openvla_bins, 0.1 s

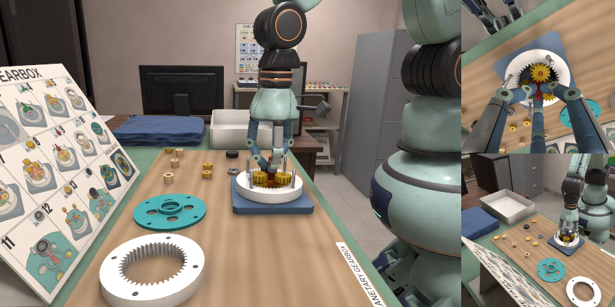R 79 20 601, -2 96 29, -82 15 -56, 6, tips 0 -10 146, 11 6 146, -9 5 146. Base. Camera 288, 1 -95 -31

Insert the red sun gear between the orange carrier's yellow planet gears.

128 129 129 128 128 128 0 128 129 127 128 128 128 130 128 127 128 128 128
